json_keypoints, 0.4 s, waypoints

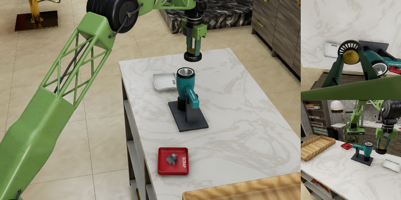R 1050 123 209, 0 0 -100, -20 -98 0, 41. Base. Camera -140 -896 1057, 56 60 -57, 72 -69 -3
{"arm": {"points": [1049.2, 122.6, 328.8, 1055.6, 152.3, 208.8, 1043.6, 92.8, 208.8]}, "base": [0.0, 0.0, 0.000]}

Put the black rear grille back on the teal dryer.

{"arm": {"points": [974.9, 83.4, 368.1, 980.5, 107.9, 248.0, 969.9, 57.5, 248.2]}, "base": [-0.1, -0.1, 0.000]}
